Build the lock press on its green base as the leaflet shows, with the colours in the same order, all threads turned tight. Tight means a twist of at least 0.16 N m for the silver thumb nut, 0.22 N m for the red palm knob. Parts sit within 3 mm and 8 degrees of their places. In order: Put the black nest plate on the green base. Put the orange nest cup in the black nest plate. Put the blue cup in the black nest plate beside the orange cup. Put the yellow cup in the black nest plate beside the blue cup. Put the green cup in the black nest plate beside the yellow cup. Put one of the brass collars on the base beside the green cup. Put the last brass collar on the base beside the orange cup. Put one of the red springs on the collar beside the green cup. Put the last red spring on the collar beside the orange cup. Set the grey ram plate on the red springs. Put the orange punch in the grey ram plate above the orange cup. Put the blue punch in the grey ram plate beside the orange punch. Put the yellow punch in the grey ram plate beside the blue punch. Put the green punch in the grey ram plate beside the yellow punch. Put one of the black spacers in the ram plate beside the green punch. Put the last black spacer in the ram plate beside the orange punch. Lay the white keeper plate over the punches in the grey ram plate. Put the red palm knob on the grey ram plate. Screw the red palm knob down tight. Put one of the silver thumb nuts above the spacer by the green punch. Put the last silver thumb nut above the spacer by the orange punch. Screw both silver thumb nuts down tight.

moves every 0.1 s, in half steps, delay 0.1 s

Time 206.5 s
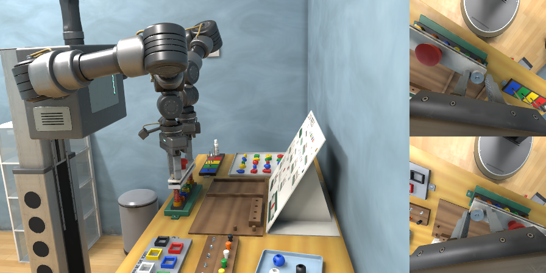C514 R472596528500600500456500590037e478501474 L480596575499600500487500599036e502492622

R500500500500404500500 L500500500500406500500
R500500500500380500500 L500500502500380498500e500500500
R500500502500376500500 L500500500500376500500
R500498500500378500500e500492502 L500498498500376500500
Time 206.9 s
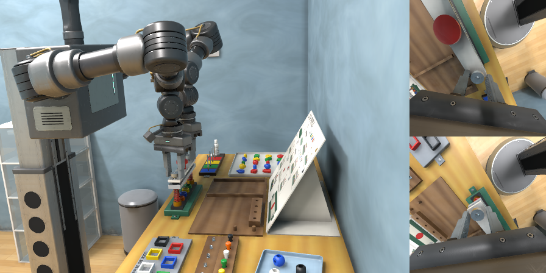C514 R472596528500600500410500543037e478500475 L480596576500600500429500570036e502493622

R500498500500376500500 L500498500500374500500
R500500500500376500500 L500500500500376500500
R500502500500374500500e498494502 L500502500500376500500e502506500
R500500500500374500500 L500500500500376500500
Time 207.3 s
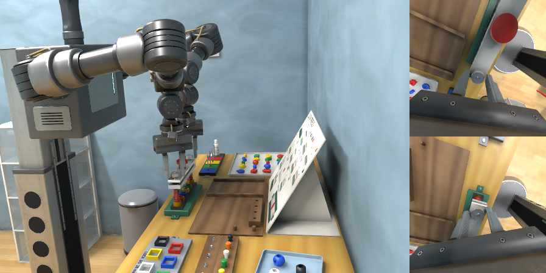C514 R472596528500600500410500457037e478499475 L480595575500600500401500488036e503495623

R500498500500376500500 L500498500500376498500
R498498500502376500500e498492500 L498500500500374500500
R500500500502376500500 L500500500500376500500
R500500500500374498500 L500500502500374500500e502502504
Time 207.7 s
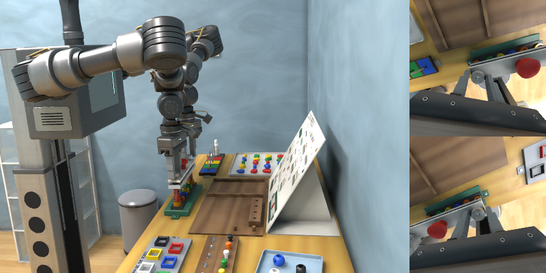C514 R472596528500600500477500403037e477497476 L480595575500600500447500415036e503496623

R500500500500376498500 L500500500500376500500
R500500500500378500500 L500500500500378500500
R500500500500376500500e500494502 L500500500500376500500
R500500500500376500500 L500500500500376500500
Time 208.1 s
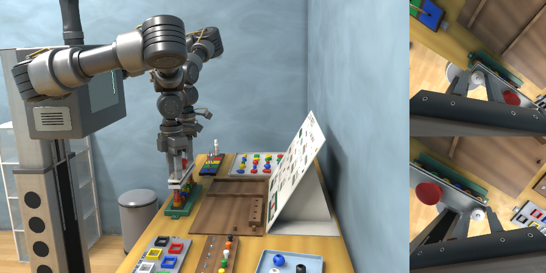C514 R472596528500600500562500422037e477497476 L480595575500600500534500406036e503498624

R500500500500376500500 L500500500500376500500e500502500
R500500500500374500500 L498500500500374500500
R500500500500376500500e500492504 L498498500500376500500
R498500500500376500500 L500500500500378500500
